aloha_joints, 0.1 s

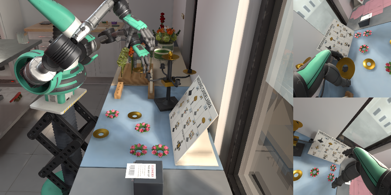R joints 126 28 -75 94 -94 103 -115, 452 -40 469, -1 0 -100, 100 0 -1, 96, tips 15 -12 123, 21 106 124, 4 106 125, -13 107 122, -28 104 102. L joints 99 84 -75 133 95 -66 15, 391 204 267, 2 -2 -100, -81 59 -3, 77, tips 15 -1 125, 24 -93 126, 6 -92 125, -10 -42 56, -22 -41 51. Torso joints 291. Base. Camera 718 -1024 743, -20 86 -46, 97 23 1
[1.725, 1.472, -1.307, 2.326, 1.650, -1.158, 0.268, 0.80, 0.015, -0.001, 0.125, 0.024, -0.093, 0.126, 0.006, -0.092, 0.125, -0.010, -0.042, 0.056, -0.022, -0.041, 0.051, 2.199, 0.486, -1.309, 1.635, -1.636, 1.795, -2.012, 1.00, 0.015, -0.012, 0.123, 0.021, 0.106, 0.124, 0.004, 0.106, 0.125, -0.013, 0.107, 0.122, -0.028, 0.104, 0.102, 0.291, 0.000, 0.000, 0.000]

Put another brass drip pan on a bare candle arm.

[1.732, 1.548, -1.263, 2.217, 1.768, -1.215, 0.082, 0.65, 0.015, -0.010, 0.125, 0.024, -0.089, 0.126, 0.006, -0.089, 0.125, -0.010, -0.042, 0.056, -0.021, -0.041, 0.052, 2.199, 0.486, -1.310, 1.634, -1.637, 1.795, -2.012, 1.00, 0.015, -0.012, 0.123, 0.021, 0.106, 0.124, 0.004, 0.106, 0.125, -0.013, 0.107, 0.122, -0.028, 0.104, 0.102, 0.291, 0.000, 0.000, 0.000]
